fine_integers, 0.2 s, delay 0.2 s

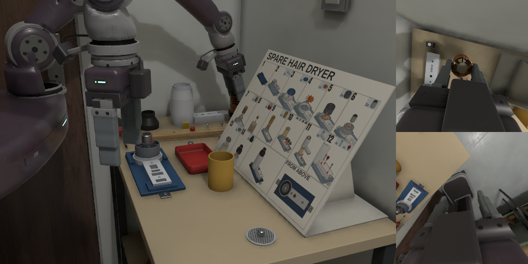R 316 -191 203, 0 0 -100, -26 -97 0, 71. L 569 434 110, 28 10 -95, 33 -94 0, 48. Base. Camera 411 -738 429, 3 93 -35, 100 -3 0
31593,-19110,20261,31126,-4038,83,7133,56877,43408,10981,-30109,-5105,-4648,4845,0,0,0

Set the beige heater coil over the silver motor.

31564,-19157,20265,31143,-4038,99,7133,49916,36468,13314,-29580,-6921,-4452,3862,0,-14,0
